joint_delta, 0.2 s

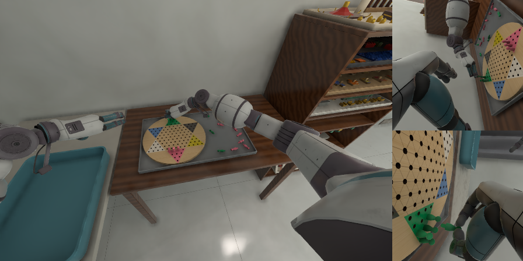R joints 68 42 -50 77 109 -38 -129, 896 -205 106, 82 22 -53, -25 97 0, 0, tips 24 43 133, 27 71 136, 9 56 79. L joints 63 52 -42 115 80 -40 -67, 730 112 266, 72 -24 -66, 12 97 -22, 119, tips 21 14 152, 30 -130 154, 6 -130 154. Torso joints 481. Base. Camera 187 -35 684, 62 -30 -72, -44 -90 0

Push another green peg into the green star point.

R497499500498497502496501t501504498i501495497m500500500 Lt500500500i500500500m500500500 B500500500
